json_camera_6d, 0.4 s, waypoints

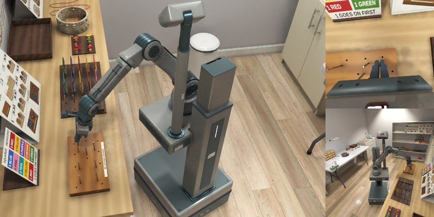R -394 139 1786, -37 69 62, -19 -71 68, 4. Base. Camera 1458, 4 -70 -71
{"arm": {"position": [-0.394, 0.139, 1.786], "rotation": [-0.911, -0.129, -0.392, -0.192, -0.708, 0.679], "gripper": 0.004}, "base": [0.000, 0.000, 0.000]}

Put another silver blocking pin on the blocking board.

{"arm": {"position": [-0.394, 0.138, 1.785], "rotation": [-0.911, -0.130, -0.392, -0.191, -0.709, 0.679], "gripper": 0.018}, "base": [0.000, 0.000, 0.000]}
